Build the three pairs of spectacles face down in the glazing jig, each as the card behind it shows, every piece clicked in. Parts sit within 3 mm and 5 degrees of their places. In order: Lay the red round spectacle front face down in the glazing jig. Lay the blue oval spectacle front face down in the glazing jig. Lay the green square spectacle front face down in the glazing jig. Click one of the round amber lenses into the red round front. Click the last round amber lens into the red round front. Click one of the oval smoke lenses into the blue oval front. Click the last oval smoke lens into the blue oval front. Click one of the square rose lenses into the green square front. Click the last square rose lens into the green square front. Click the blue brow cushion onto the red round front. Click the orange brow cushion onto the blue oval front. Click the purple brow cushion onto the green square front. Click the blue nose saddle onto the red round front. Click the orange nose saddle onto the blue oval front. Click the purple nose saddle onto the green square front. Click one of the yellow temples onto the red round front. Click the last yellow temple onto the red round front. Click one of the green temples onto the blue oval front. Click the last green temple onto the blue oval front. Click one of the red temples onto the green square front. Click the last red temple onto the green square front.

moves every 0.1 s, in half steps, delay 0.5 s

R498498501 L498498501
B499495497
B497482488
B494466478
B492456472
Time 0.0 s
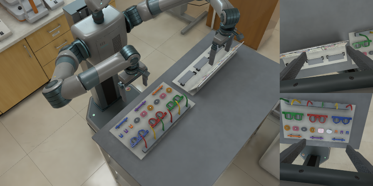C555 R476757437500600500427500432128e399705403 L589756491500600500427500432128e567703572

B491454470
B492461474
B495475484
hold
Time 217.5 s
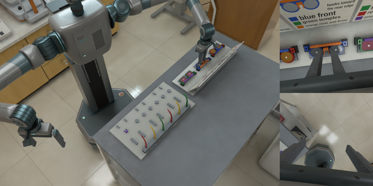C555 R377763370501600500400501505128e299712402 L580820541500600500432500427024e546731617

L404486405500500500505e531522440
L397494398e534530426
L392496394e536532415
L389498393
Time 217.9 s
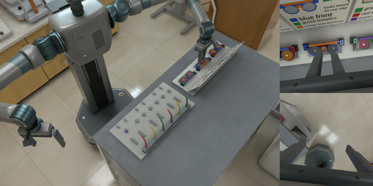C555 R377763370501600500400501505128e300712402 L578815539500600500432500427024e546730617

L389498393
L389500393
L390498395
L390498395
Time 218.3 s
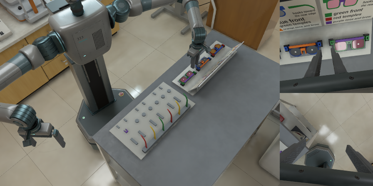C555 R377763370501600500400501505128e300712402 L562813522501600500432501427029e551735606

L390498395
L389498393
L391498392e503536349
L389500393
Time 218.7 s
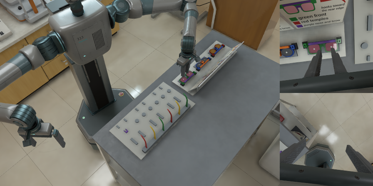C555 R377763370501600500400501505128e300712402 L547813508501600500432501427029e555740594

L390500395
L390498395
L390498395
L390498395
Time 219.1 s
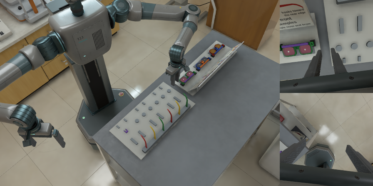C555 R377763370501600500400501505128e299712402 L530813491501600500432501427029e558747574

L390498395498502501500
L392498394e441516352
L392498394e436510358
L392498394498500501500e429506363
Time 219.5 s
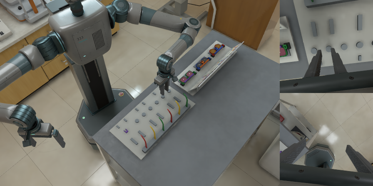C555 R377763370501600500400501505128e299712402 L513813474501600500432501427029e556752550

L391498396
L391498396
L391498396498500501500
L391498396
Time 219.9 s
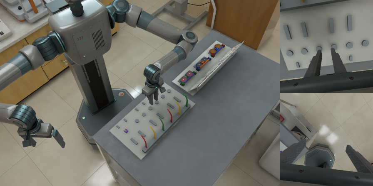C555 R377763370501600500400501505128e299712402 L494813455501600500431501427029e547756520

L395502399
L400508403
L415518419
L439526442
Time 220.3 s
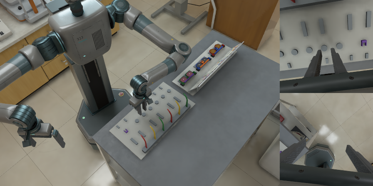C555 R377763370501600500400501505128e299712402 L477813438500600501431501427029e534757500

L461526465
hold
hold
hold
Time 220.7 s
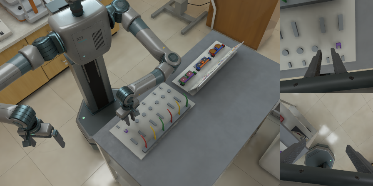C555 R377763370501600500400501505128e299712402 L461814422500600501431501427029e519758484

hold
hold
hold
hold
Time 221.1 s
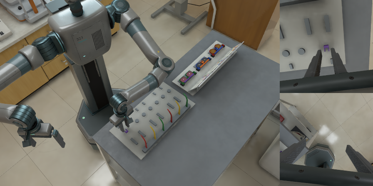C555 R377763370501600500400501505128e299712402 L456818418500600500431500427029e513759481

L503498505
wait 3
L501498502
hold
hold
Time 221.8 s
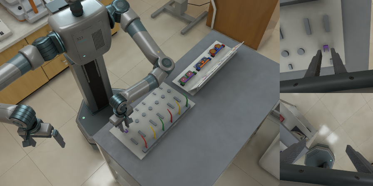C555 R377763370501600500400501505128e299712402 L456818418500600500431500427029e514759481

L501508502
L501518502e497504499
L499526503
L499526503
L499522503
L499516503
hold
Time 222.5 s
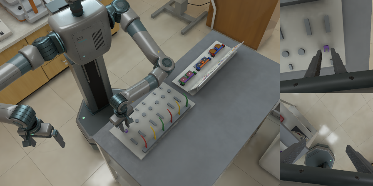C555 R377763370501600500400501505128e299712402 L457818418500600500431500427029e514759481

hold
L501500502
L501498502500500500471
hold
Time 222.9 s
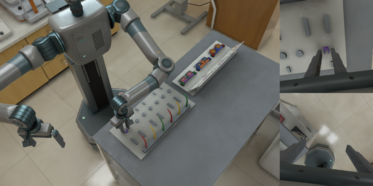C555 R377763370501600500400501505128e299712402 L457822418500600500431500427029e513761481

hold
hold
L499498503
hold
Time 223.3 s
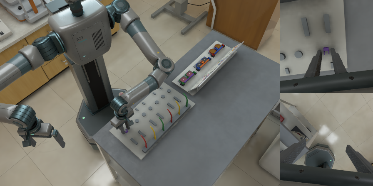C555 R377763370501600500400501505128e299712402 L457823418500600500431500427029e513761481

hold
L499484503
L503468505
L515450516
L533442533
L559450559
L581462581
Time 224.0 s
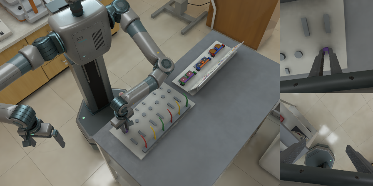C555 R377763370501600500400501505128e299712402 L457824418500600500431500427016e513761481

L597478597e594494587
L603488605e597494599
L607496607
L605498609
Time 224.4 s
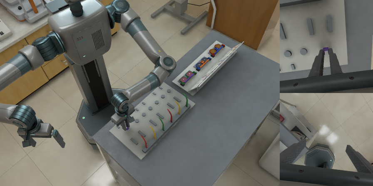C555 R377763370501600500400501505128e299712402 L460816421500600500431500427016e518758484

L605498609
L607498607
L607498607
L608500609
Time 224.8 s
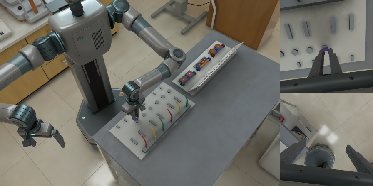C555 R377763370501600500400501505128e299712402 L474813434500600499431499427016e529757494

L607500607e558480639
L607498607
L607498607
L607498607
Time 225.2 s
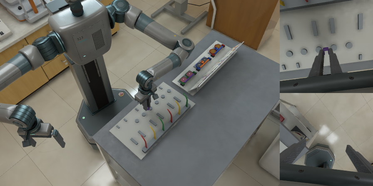C555 R377763370501600500400501505128e299712402 L490813450500600500431500427016e543757513

L607498607
L608498609
L607498607
L607498607
